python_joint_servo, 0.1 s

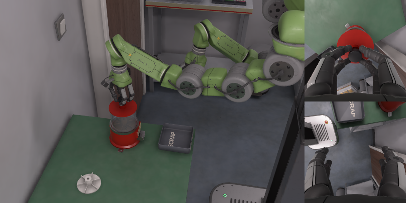R joints 2 -38 58 102 131 145 131, 392 -171 193, 18 14 -97, 98 -14 16, 126, tips 18 -74 147, 18 74 147, -18 74 147, -18 -74 147. L joints -15 46 15 47 53 -139 -147, 649 46 228, 0 0 -100, 82 -58 0, 16, tips 18 16 147, 18 -15 147, -18 -18 147, -18 18 147. Torso joints 799. Base. Camera 289 1171 1212, 15 -75 -65, -98 -19 -1
right.servo_j([0.033, -0.668, 1.015, 1.784, 2.288, 2.538, 2.294])
right.gripper.move(0.126)
right.move_thumb(0.018, -0.074, 0.147)
right.move_index(0.018, 0.074, 0.147)
right.move_middle(-0.018, 0.074, 0.147)
right.move_ring(-0.018, -0.074, 0.147)
left.servo_j([-0.261, 0.804, 0.269, 0.815, 0.923, -2.420, -2.574])
left.gripper.move(0.016)
left.move_thumb(0.018, 0.016, 0.147)
left.move_index(0.018, -0.015, 0.147)
left.move_middle(-0.018, -0.018, 0.147)
left.move_ring(-0.018, 0.018, 0.147)
torso.move(0.799)
base.move(0.000, 0.000, 0.000)

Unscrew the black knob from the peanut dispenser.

left.servo_j([-0.259, 0.781, 0.306, 0.802, 0.915, -2.403, -2.386])
left.gripper.move(0.000)
left.move_thumb(0.019, 0.016, 0.147)
left.move_index(0.018, -0.013, 0.146)
left.move_middle(-0.018, -0.016, 0.146)
left.move_ring(-0.018, 0.017, 0.147)
